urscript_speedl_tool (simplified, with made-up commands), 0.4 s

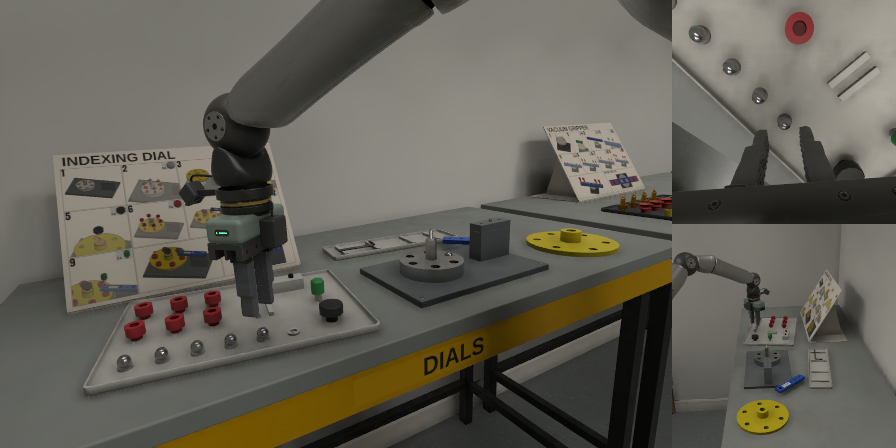R -115 199 460, 0 100 0, 32 0 95, 29. Camera 260, -1 22 98, 100 6 0

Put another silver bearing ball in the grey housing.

speedl(in_tool([-0.001, 0.000, 0.038, 0.00, 0.00, 0.00]), a=5)
rq_move(188)
